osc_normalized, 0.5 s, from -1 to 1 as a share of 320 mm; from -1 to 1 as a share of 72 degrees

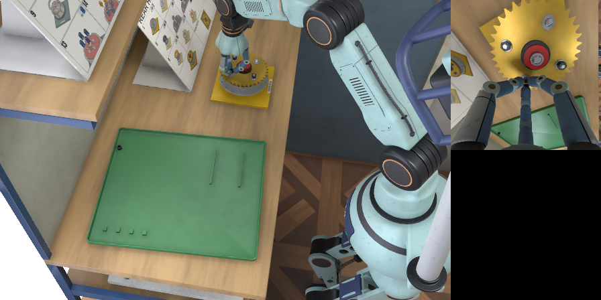R 460 -344 104, 0 0 -100, -58 82 0, 8, tips 0 -12 146, 11 6 146, -10 6 146. Base. Camera 290 795 1255, 9 -59 -81, -98 -17 1

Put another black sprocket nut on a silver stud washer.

[0.001, -0.001, -0.021, -0.003, -0.005, 0.000, 1.00, 0.000, 0.000, 0.000, 0.000, 0.000, 0.000, 0.000, 0.000, 0.000, 0.000, 0.000, 0.000]
